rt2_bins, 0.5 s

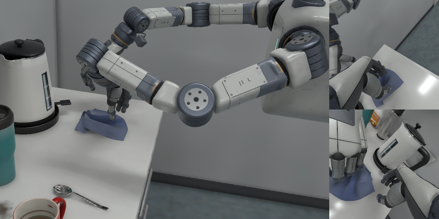R 570 -6 89, 0 0 -100, 88 47 0, 32, tips 15 24 124, 21 70 126, 4 71 125, -12 71 122, -27 73 109. L 488 121 81, 0 0 -100, 30 95 0, 32, tips 15 -23 124, 21 -70 125, 4 -71 125, -12 -71 122, -27 -73 109. Camera 310 1036 628, 5 -87 -49, -99 -12 11

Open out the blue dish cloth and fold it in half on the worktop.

0 133 134 114 129 128 141 170 128 128 128 128 128 128 128 128 128 128 128 128 128 128 128 137 115 117 129 128 82 168 128 128 128 128 128 128 128 128 128 128 128 128 128 128 128
